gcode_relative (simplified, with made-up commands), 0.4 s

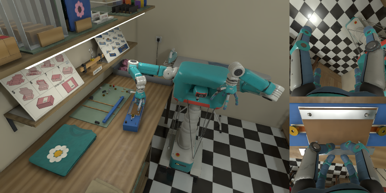R 337 -433 938, -1 1 -100, -81 59 1, 22, tips 0 -17 122, 17 0 122, 0 18 122, -18 0 122. L 399 131 1164, 1 0 -100, 0 -100 0, 126, tips 0 73 123, 73 0 123, 0 -73 123, -73 0 123. Base. Camera 1345 -96 1773, -78 -23 -58, -31 95 4

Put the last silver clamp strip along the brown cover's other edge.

T1 G91 G1 X-1.3 Y-1.7 Z-18.2 A-0.2 B0.2 C0.0 S7.8
T1 M100 (ring) -0.9 0.0 0.0
